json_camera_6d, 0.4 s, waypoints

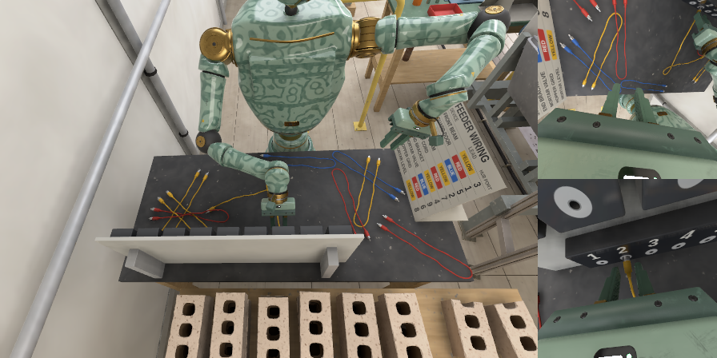R 36 185 904, 5 95 30, -100 3 7, 26. L 367 -106 796, -27 47 84, -96 -18 -21, 26. Base. Camera 969, -7 -51 -86
{"right": {"position": [0.036, 0.185, 0.904], "rotation": [-0.055, 0.298, -0.953, -0.997, 0.031, 0.067], "gripper": 0.026}, "left": {"position": [0.367, -0.106, 0.796], "rotation": [-0.055, 0.861, -0.505, -0.961, -0.182, -0.206], "gripper": 0.026}, "base": [0.000, 0.000, 0.000]}

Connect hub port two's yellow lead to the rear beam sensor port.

{"right": {"position": [0.017, 0.114, 0.914], "rotation": [-0.107, 0.305, -0.946, -0.994, -0.033, 0.102], "gripper": 0.032}, "left": {"position": [0.367, -0.107, 0.796], "rotation": [-0.055, 0.861, -0.506, -0.962, -0.182, -0.206], "gripper": 0.026}, "base": [0.000, 0.000, 0.000]}
